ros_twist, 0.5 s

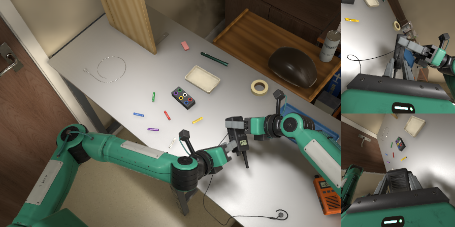R 552 -320 132, 34 77 -55, 39 -64 -66, 55. L 474 -295 141, 63 -57 -53, -12 -74 66, 24. Camera 19 -267 1149, 49 13 -86, 6 -99 -12

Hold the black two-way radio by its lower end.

right_twist: {linear: {x: 0.010, y: -0.008, z: -0.027}, angular: {x: -0.26, y: -0.03, z: 0.15}}
right_gripper: {position: 0.043}
left_twist: {linear: {x: -0.012, y: 0.132, z: 0.111}, angular: {x: 0.00, y: 0.00, z: 0.00}}
left_gripper: {position: 0.024}
